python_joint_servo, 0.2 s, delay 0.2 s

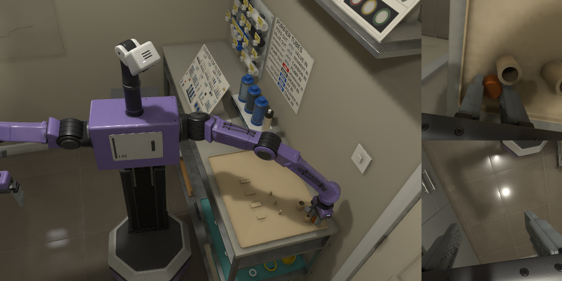R joints 170 78 42 108 0 -156 95, 379 -409 401, 0 0 -100, 0 100 0, 94. L joints 108 56 -26 46 31 -64 48, 344 755 22, 0 0 -100, -99 -12 0, 27. Torso joints 825. Base. Camera 1091 62 1366, -68 16 -72, 16 98 7
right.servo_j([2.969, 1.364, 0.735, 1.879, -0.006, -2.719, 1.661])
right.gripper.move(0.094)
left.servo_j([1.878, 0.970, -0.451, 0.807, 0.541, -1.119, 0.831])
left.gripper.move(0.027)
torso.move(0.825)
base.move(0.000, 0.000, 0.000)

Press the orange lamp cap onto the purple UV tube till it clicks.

right.servo_j([2.971, 1.366, 0.734, 1.878, -0.005, -2.722, 1.662])
left.servo_j([2.268, 0.848, -0.715, 1.085, 0.473, -1.095, 0.744])
left.gripper.move(0.000)
